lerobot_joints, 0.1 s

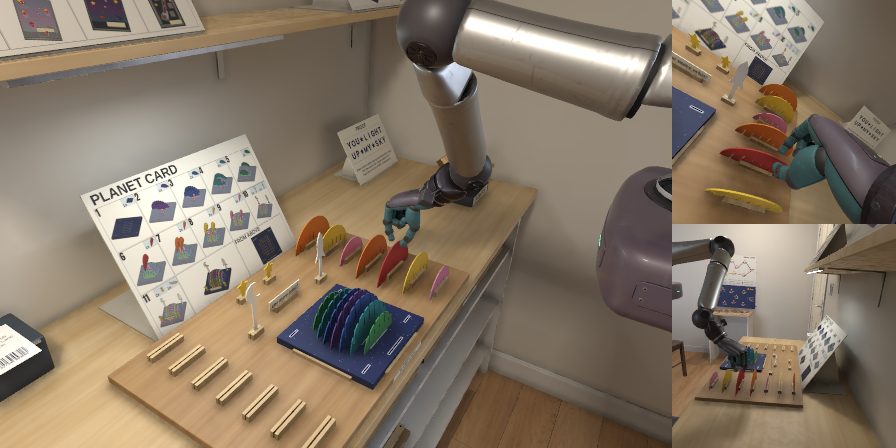R joints -6 80 -41 102 -33 -53 54, 536 -191 100, 10 -1 -99, 99 -11 10, 6, tips 15 31 124, 15 61 125, 6 44 74, -10 41 66, -22 39 59. Torso joints 886. Base. Camera 151 656 632, 48 -74 -48, -84 -55 1
{"j1.pos": -5.8, "j2.pos": 80.1, "j3.pos": -41.1, "j4.pos": 102.0, "j5.pos": -33.5, "j6.pos": -53.5, "j7.pos": 54.0, "grip.pos": 7, "thumb_x.pos": 14.9, "thumb_y.pos": 31.4, "thumb_z.pos": 124.1, "index_x.pos": 15.4, "index_y.pos": 61.5, "index_z.pos": 125.5, "middle_x.pos": 6.4, "middle_y.pos": 43.9, "middle_z.pos": 73.7, "ring_x.pos": -10.1, "ring_y.pos": 40.7, "ring_z.pos": 65.8, "little_x.pos": -21.8, "little_y.pos": 39.0, "little_z.pos": 59.3, "t1.pos": 885.6, "forward.pos": 0.0, "left.pos": 0.0, "turn_left.pos": 0.0}

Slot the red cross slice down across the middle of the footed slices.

{"j1.pos": -5.5, "j2.pos": 81.3, "j3.pos": -40.6, "j4.pos": 101.1, "j5.pos": -32.6, "j6.pos": -53.5, "j7.pos": 53.5, "grip.pos": 1, "thumb_x.pos": 14.9, "thumb_y.pos": 35.4, "thumb_z.pos": 124.1, "index_x.pos": 16.4, "index_y.pos": 56.5, "index_z.pos": 125.5, "middle_x.pos": 6.3, "middle_y.pos": 44.1, "middle_z.pos": 73.7, "ring_x.pos": -10.2, "ring_y.pos": 40.8, "ring_z.pos": 66.0, "little_x.pos": -21.6, "little_y.pos": 39.0, "little_z.pos": 59.2, "t1.pos": 885.6, "forward.pos": 0.0, "left.pos": -0.1, "turn_left.pos": 0.0}
